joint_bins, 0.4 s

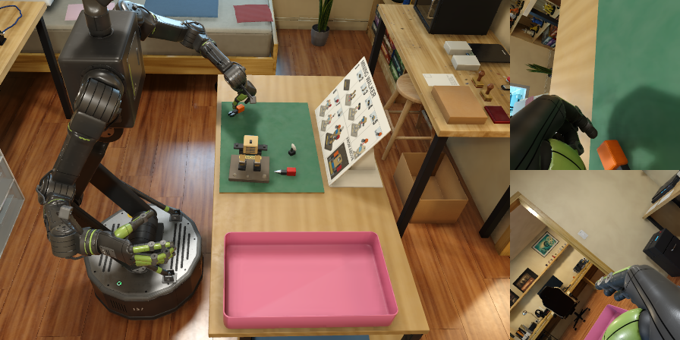R joints -31 11 81 115 115 -57 23, 218 -539 1098, 87 49 4, 49 -87 10, 96, tips 15 -12 123, 21 106 124, 4 106 125, -13 107 122, -28 104 102. L joints 49 41 -71 104 29 -110 87, 428 270 845, -31 21 -93, -75 -65 11, 32, tips 15 -15 124, 15 -79 125, 6 -44 74, -10 -40 66, -21 -39 60. Torso joints 466. Base. Camera 383 -1183 1963, 6 69 -72, 100 -4 4

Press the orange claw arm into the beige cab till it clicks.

128 128 128 128 128 128 128 255 128 128 128 128 128 128 128 128 128 128 128 128 128 128 128 125 126 126 123 125 133 129 38 129 116 127 129 140 127 128 128 127 128 128 127 128 128 127 128 128 128 128
